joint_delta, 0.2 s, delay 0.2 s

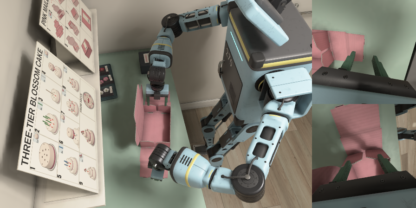R joints 75 19 -89 93 70 -79 -8, 415 -22 80, 2 10 -99, -99 13 -1, 79. L joints 87 60 -99 96 85 -69 19, 449 355 101, 4 -7 -100, 31 95 -5, 50. Torso joints 520. Base. Camera 492 732 1184, -5 -56 -83, -99 10 0

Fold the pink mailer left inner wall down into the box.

R494495496481505503488501 L503473504406506457540500 T499
